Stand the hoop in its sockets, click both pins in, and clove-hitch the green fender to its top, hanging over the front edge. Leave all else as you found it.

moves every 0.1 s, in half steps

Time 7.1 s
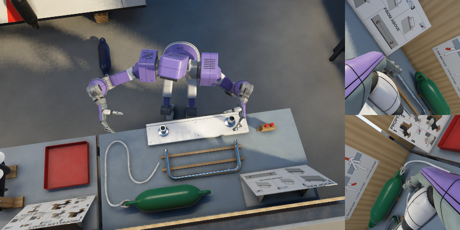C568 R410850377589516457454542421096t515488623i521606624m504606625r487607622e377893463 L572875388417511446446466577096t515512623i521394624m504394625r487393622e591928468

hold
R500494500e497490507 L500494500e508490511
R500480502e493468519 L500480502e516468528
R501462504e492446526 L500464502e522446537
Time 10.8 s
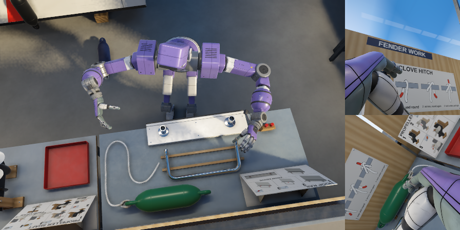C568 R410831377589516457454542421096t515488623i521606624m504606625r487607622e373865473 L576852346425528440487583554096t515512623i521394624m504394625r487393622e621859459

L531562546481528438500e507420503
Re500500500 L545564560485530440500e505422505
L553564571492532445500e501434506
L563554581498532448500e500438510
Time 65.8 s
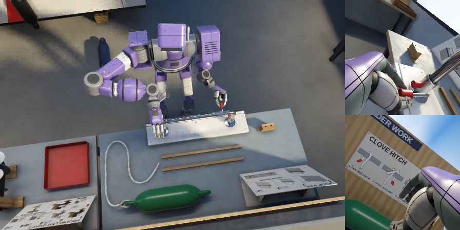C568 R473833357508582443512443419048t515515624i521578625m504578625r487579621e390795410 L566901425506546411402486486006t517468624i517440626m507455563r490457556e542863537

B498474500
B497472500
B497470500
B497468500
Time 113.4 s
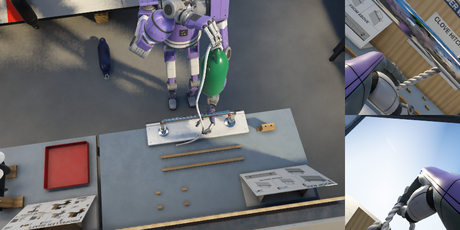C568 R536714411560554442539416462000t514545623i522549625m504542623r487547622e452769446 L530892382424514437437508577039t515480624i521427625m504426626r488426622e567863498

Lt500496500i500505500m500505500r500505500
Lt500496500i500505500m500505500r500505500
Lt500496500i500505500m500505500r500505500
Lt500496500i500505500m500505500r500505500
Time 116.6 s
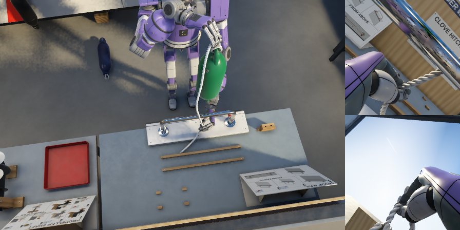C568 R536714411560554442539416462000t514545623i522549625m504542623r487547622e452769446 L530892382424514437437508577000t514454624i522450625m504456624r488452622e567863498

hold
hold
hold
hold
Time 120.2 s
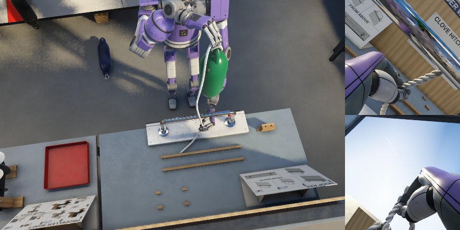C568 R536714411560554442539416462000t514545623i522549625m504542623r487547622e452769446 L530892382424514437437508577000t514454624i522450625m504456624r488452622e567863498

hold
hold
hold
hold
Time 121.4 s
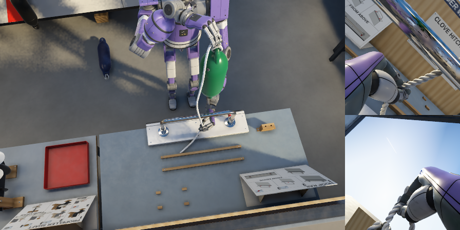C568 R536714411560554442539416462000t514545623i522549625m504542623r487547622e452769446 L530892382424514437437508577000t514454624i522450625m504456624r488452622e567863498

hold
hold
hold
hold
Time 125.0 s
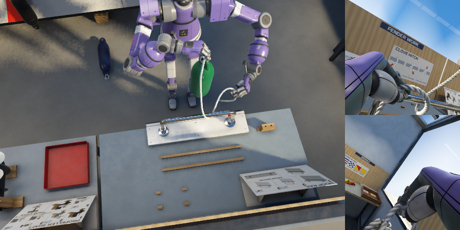C568 R534779438569571488570430488000t514545623i522549625m504542623r487547622e436817449 L576858426414530458478553582000t514454624i522450626m504456624r488453622e623829531

R504560499503494504500 L509424503483516482500
R504576501501494506500 L504404497479520481500
R506586501501494506500 L499394492477524479500
R508588501 L497392490474524478500
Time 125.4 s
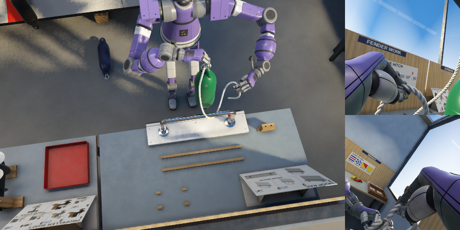C568 R535793438567573491573432490000t514545623i522549625m504542623r487547622e433827453 L577841426413536465496565576000t514453624i522450626m504456624r488453622e627818528

R510584500502496502500 L497392492475524480500
R514582500 L497392492477524481500
R516582500500500502500 L497392490477522483500
R518582501 L492394487476518486500
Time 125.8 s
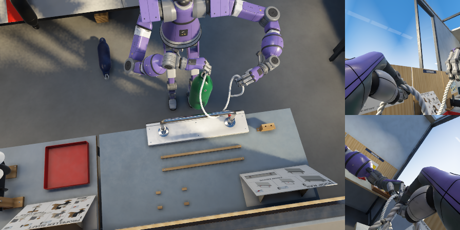C568 R538814438567574492573433491000t514545623i522549625m504542623r487547622e432838460 L576817424414543473520577561000t514453624i522450626m504456624r488453622e628812523

R520582501 L488392486476518489500
R522582499 L485392484477518493500
R524580496502502502500 L485396484477516495500
R524578496 L486396486477516495500
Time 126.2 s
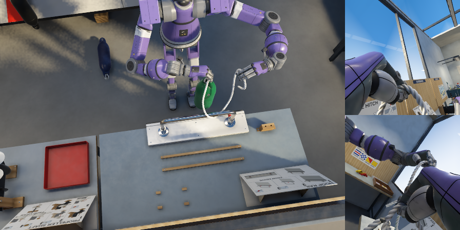C568 R543832437566574492574433490000t514545623i522549625m504542623r487547622e433846467 L573794421413544476531585543000t514453624i522450626m504456624r488453622e627810513

R521574495500502500500 L483394484479516495500
R517568489 L481398483481512497500
R514564486500502498500 L475396480482508501500
R513556480500504498500 L470400476486504504500
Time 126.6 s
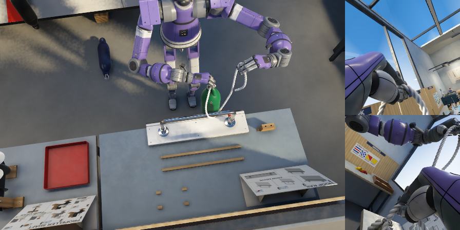C568 R547847434567573490573432489000t514545622i522549625m504542623r487547622e435851472 L569772417412542478535589529000t514453624i522450626m504456624r488453622e623806500

R510550474 L468402473489502506500
R506544471500502498500 L468406473491500507500
R505540467499502496500 L466404473491500507500
R505538467501502496500 L466404473491500507500
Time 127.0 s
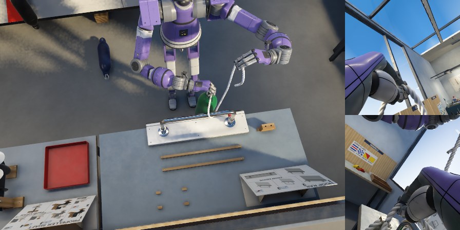C568 R549857428569572489571431489000t514545622i522549625m504542623r487547622e438854473 L562752411410537476532592522000t514453624i522450625m504456624r488453622e616798487

R505536467499502496500 L466404475491500507500
R505538465499502496500 L468408475491500507500
R507538465499504496500 L475430482493500505500
R505536467 L484456488496498503500
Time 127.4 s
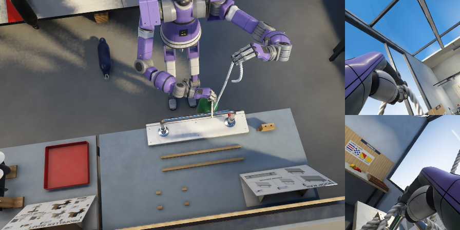C568 R551865420571570488569428488000t514545622i522549625m504542623r487547622e444856474 L555736406409532475528594517000t514453624i522450625m504456624r488453622e608788478

R503522481 L495478495498498502500
R501506494500500500500 L500492500
hold
hold
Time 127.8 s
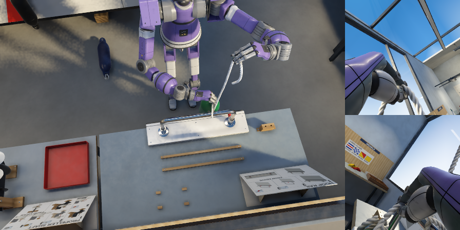C568 R551867419571569487568428488000t514545622i522549625m504542623r487547622e446857475 L555734405408531474527595517000t514453624i522450625m504456624r488453622e607787477

hold
hold
hold
hold
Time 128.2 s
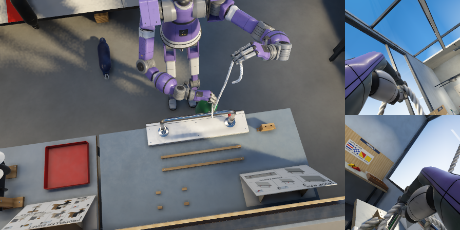C568 R551868419571570487568428488000t514545622i522549625m504542623r487547622e446857475 L555734405408531474527595517000t514453624i522450625m504456624r488453622e607787477

hold
hold
L500490502
L500482502
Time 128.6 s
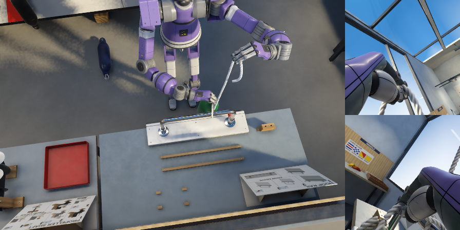C568 R551868419571570487568428488000t514545622i522549625m504542623r487547622e446857475 L555733405408531474527595517000t514454624i522450625m504456624r488453622e607786477

L498480502
L498482500
L500484502
hold
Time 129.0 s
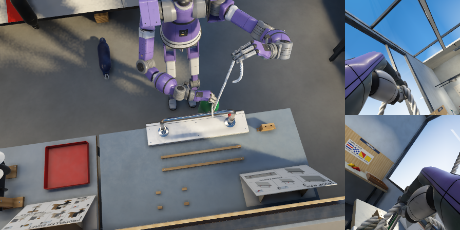C568 R551867418571570487568428488000t514545622i522549625m504542623r487547622e446857475 L555731404409531474527595517000t514454624i522450625m504456624r488453622e606784476

hold
hold
hold
hold
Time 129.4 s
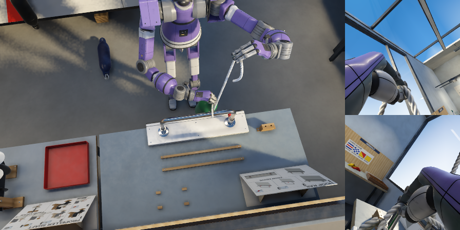C568 R551867418571570487568428488000t514545622i522549625m504542623r487547622e446857475 L555731405408531474527595516000t514454624i522450625m504456624r488453622e606784476

hold
hold
L501494506
hold
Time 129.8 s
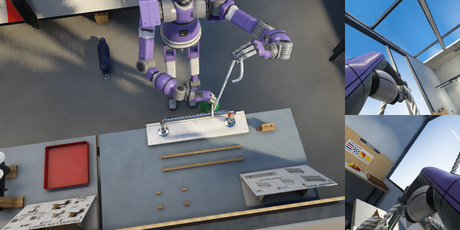C568 R551867418571570487568428488000t514545622i522549625m504542623r487547622e446857475 L555730405408530474527595516000t514454624i522450625m504456624r488453622e606784476

hold
hold
hold
hold
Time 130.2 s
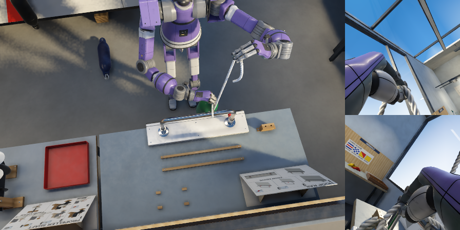C568 R551867418571570487568428488000t514545622i522549625m504542623r487547622e446857475 L555730405408530474527595516000t514454624i522450625m504456624r488453622e606784476

hold
hold
hold
hold
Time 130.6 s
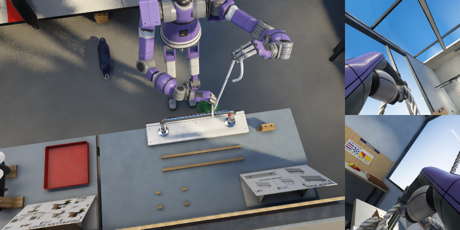C568 R551867418571570487568428488000t514545622i522549625m504543623r487547622e446857475 L555730405408531474527595516000t514454624i522450625m504456624r488453622e606784476

hold
hold
hold
R498506500
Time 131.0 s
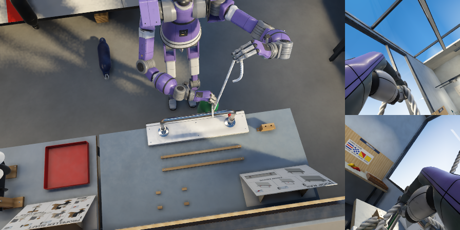C568 R551867418571570487568428488000t514546622i522549625m504543623r487547622e446857475 L555730405408531474527595516000t514454624i522450625m504456624r488453622e606784476

R495514497
R493520493
R490518489
R490520487
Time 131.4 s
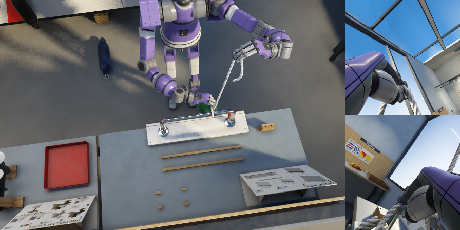C568 R550872416571570488569428488000t514546622i522549625m504543623r487547622e448858475 L555730405408531474527595516000t514454624i522450625m504456624r488453622e606784476

R494520489t507536477i496474485m501493495r500501500
R497512492t505523487i498485492m500503499r500508501
R498504498500500500500t502494500i499508500m498520503r499517501
Rt501473503i500525501m499530504r499524500
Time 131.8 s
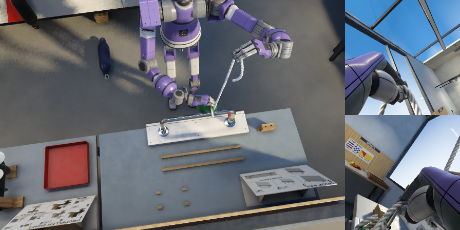C568 R549875415571569487568428488000t514546621i520553626m504545622r487554623e449858476 L555730405408531474527595517000t514453624i522450625m504456624r488453622e606784476

R498496500t501468503i501525500m499529504r500524499
Rt502470501m501517501r501515499
Ri500508499m501508499
Rt500497500
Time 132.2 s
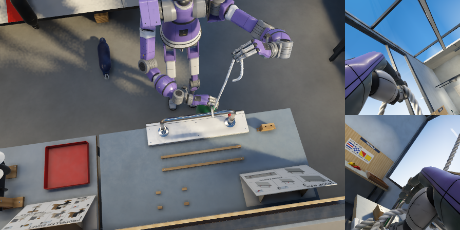C568 R549874415571569487568428488050t516511624i521577625m504575625r487577622e449858476 L555730405408531474527595517000t514453624i522450625m504456624r488453622e606784476

Rt500504500
hold
Rt500504500
hold
R498496500
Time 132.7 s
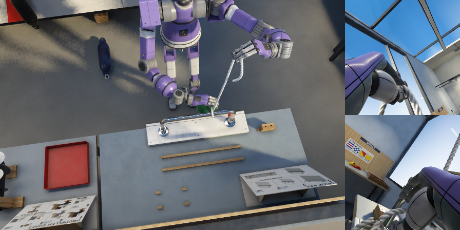C568 R549874415571569488568428488045t516517624i521577625m504577625r487577622e449858476 L555730405408531474527595517000t514453624i522450625m504456624r488453622e606784476

R482478503
R464458505
R455446507e445482496
R455444507e445480494
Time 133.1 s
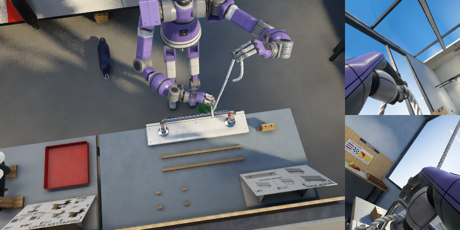C568 R541866416571570487569428488045t516517624i521577625m504577625r487577622e441856475 L555730405408531474527595517000t514453624i522450625m504456624r488453622e606784476

R456442507e447478496
R454440505
R452432503
R450432502
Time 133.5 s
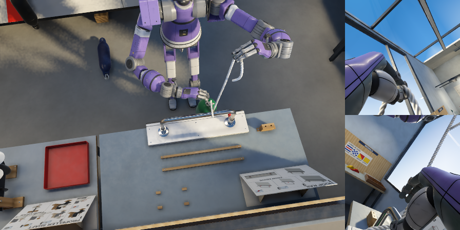C568 R532853417571570487569428488045t516517624i521577625m504577625r487577622e431851474 L555730405408531474527595517000t514453624i522450625m504456624r488453622e605784476

R450432502
R454434501
R472458500
hold
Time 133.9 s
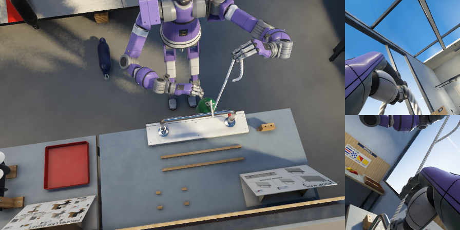C568 R524842417571570487568428488045t516517624i521577625m504577625r487577622e423846473 L555730405408531474527595517000t514453624i522450625m504456624r488453622e605784476

R498498500
hold
R500500502
R504500501496500501500
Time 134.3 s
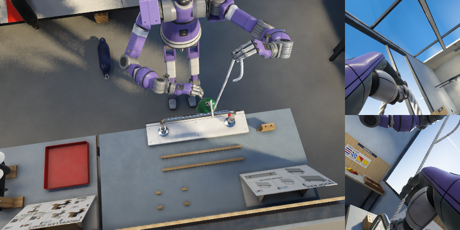C568 R524842417571569487568428488045t516517624i521577625m504577625r487577622e423846473 L555730405408531474527595517000t514453624i522450625m504456624r488453622e605784476

R509498503489496506500
R517496506477492512500e501484482
R526496510464488518500e504476473
R532498511451484524500e507470467
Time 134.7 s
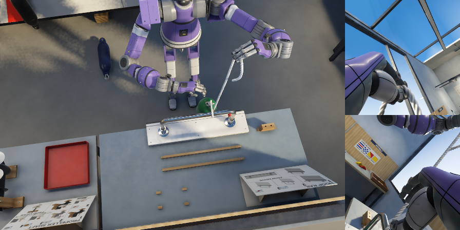C568 R528842418565573477575435507045t516517624i521577625m504577625r487577622e423843470 L555730405408531474527595517000t514453624i522450625m504456624r488453622e605784476

R536494513438478530500e512464462
R536492511426474535500e515456455
R536490509415470539500e517446451
R533490503407466542500e517440451
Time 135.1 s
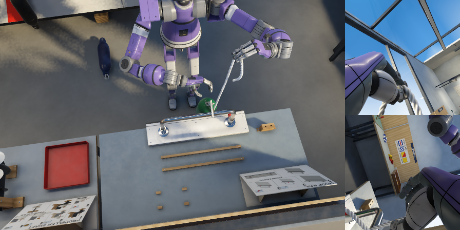C568 R535840419554567449582473550045t516517624i521577625m504577625r487577622e426835461 L555730405408531474527595517000t514453624i522450625m504456624r488453622e605784476

R530482497398462546500e519428451
R523478492392460551500e517420453
R516470487388458551500e516414457
R514462484383456556500e516406461
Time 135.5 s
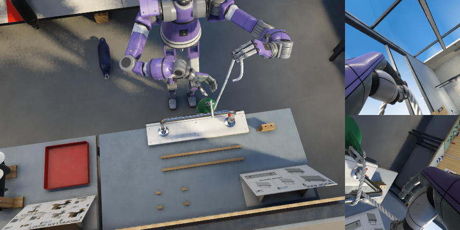C568 R540834415555532423560550563045t516517624i521577625m504577625r487577622e430818451 L555730405408531474527595517000t514453624i522450625m504456624r488453622e605784476

R507454483383456558500e516402469
R504446483382456560500e513396478
R499442482384458564500e512396486
R496438486390462563500e511398494
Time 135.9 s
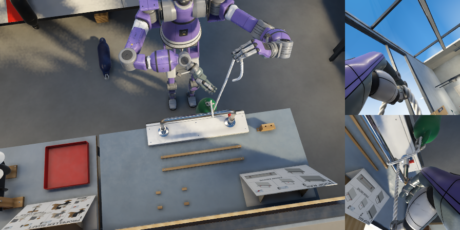C568 R541821412573496432511599505045t516517624i521577625m504577625r487577622e433798446 L555730405408531474527595517000t514453624i522450625m504456624r488453622e605784476

R492434489393464565500e508398501
R489438494400468564500e505404507
R488440498408472558500e504412514
R486442500415476555500e503416520
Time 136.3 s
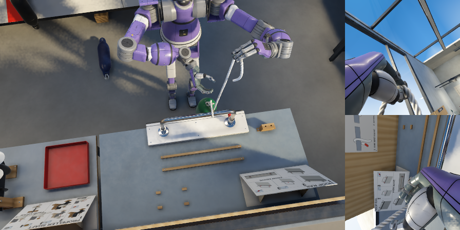C568 R539808412590492457477574437045t516517624i521577625m504577625r487577622e434777448 L555730405408531474527595517000t514453624i522450625m504456624r488453622e605784476

R484452502427482550500e503426522
R484458504436486544500e501438522
R487466506447490538500e501454518
R489470506456492531500e501458518
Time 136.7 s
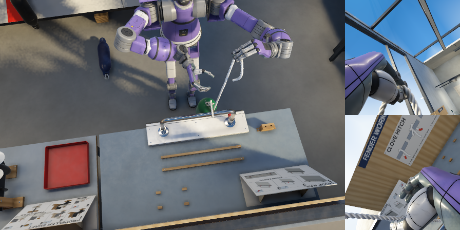C568 R536800413594504467468529410045t516517624i521577625m504577625r487577622e434764452 L555730405408531474527595517000t514453624i522450625m504456624r488453622e605784476

R490480503469494523500
R492484503478496515500
R496492501
R498498500
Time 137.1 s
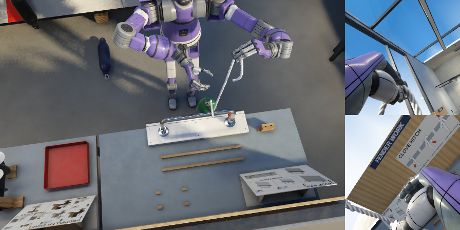C568 R535797413595509469468514406045t516517624i521577625m504577625r487577622e433759455 L555730405408531474527595517000t514453624i522450625m504456624r488453622e605784476

hold
R500500500500500500500
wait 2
R521502495494500501500
R543504487488500502500
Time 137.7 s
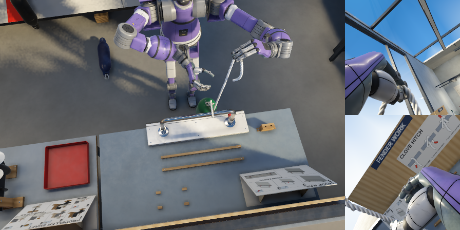C568 R538797413595509469468511406045t516517624i521577625m504577625r487577622e435759454 L555730405409531474527595517000t514453624i522450625m504456624r488453622e605784476

R552506482484500502500
R550506482484498502500
R548506485488498502500
R546504485490500501500
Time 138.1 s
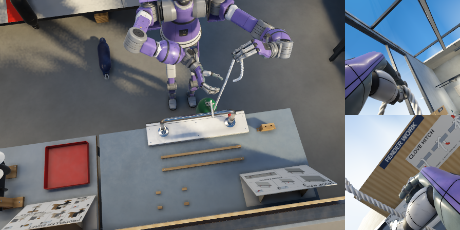C568 R549799409595507469469501405045t516517624i521577625m504577625r487577622e446762450 L555730405408531474527595517000t514453624i522450625m504456624r488453622e605784476

R542502485
R537502488
R523502494
hold
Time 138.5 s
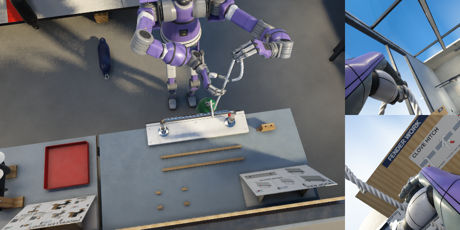C568 R555799407595507468468500405045t516517624i521577625m504577625r487577622e454764448 L555730405408531474527595517000t514453624i522450625m504456624r488453622e605784476

hold
Rt499502500i500497500m500498500r500497500
Rt499504500i500495500m500496500r500494500
Rt500504500m500496500
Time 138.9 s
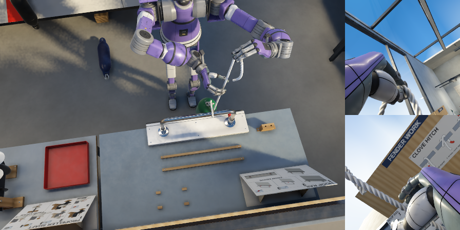C568 R555799407595507468468500405040t515519624i521574625m504574625r487573622e454764448 L555730405408531474527595517000t514453624i522450625m504456624r488453622e605784476

Rt500504500i500495500m500496500r500494500
Rt500504500i500495500m500496500r500494500
Ri500495500m500496500r500494500
Rt500504500i500495500m500496500r500494500
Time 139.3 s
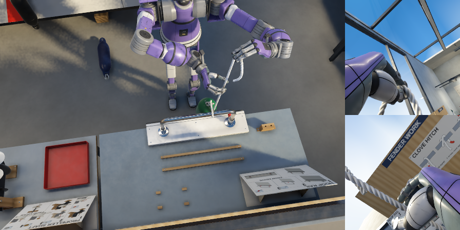C568 R555799407595507468468500405030t515523624i521568625m504569625r487566622e454764448 L555730405408531474527595517000t514453624i522450625m504456624r488453622e605784476

Rt500504500i500495500m500496500r500494500
Rt500504500i500495500m500496500r500494500
Rt500504500i500495500m500496500r500494500
Rt500504500i500495500m500496500r500494500
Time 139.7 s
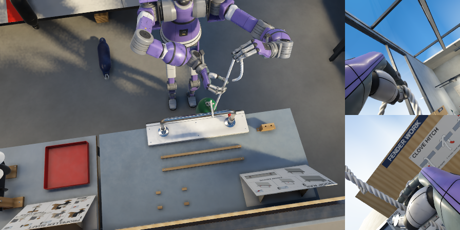C568 R555799407595507468468500405021t515528624i521562625m504565625r487559622e454764448 L555730405408531474527595517000t514453624i522450625m504456624r488453622e605784476

Rt500504500i500495500m500496500r500494500
Rt500504500i500495500m500496500r500494500
Rt500505500i500495500m500496500r500494499
Rt500505500i500495500m500496500r500494499
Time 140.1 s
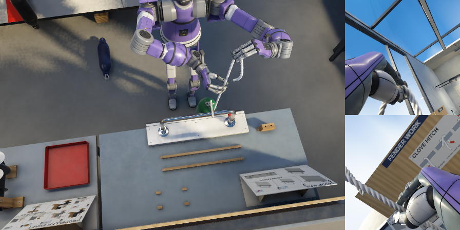C568 R555799407595507468468500405010t515533624i521556626m504560625r487552622e454764448 L555730405408531474527595517000t514453624i522450625m504456624r488453622e605784476

Rt500505500i500495500m500495500r500494500
Rt500505500i500494500m500495500
Rt500506500i500494499m500495500
Rt500507499i500494498m500495500
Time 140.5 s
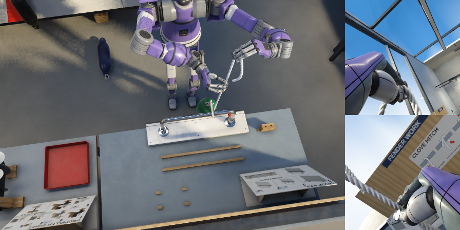C568 R555799407595507468468500405004t515534626i521552626m504554625r486550623e454764448 L555730405408531474527595517000t514453624i522450625m504456624r488453622e605784476

Rt500503499i500494498m500495500
Ri500497499m500495500
Ri499498500m500495500
Rt501514496i499494498m500498499
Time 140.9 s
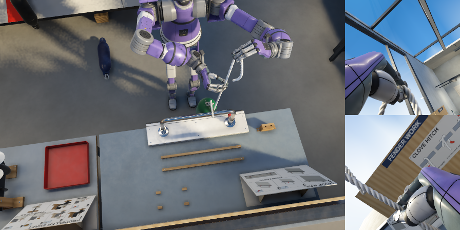C568 R555799407595507468468500405002t515533625i521552626m504549626r487549623e454764448 L555730405408531474527595517000t514453624i522450625m504456624r488453622e605784476

Rt503531488i498484493m501494496
Rt506546476i497475487m501490493
Rt507548472i498474485m501489492
R500500500r501498499
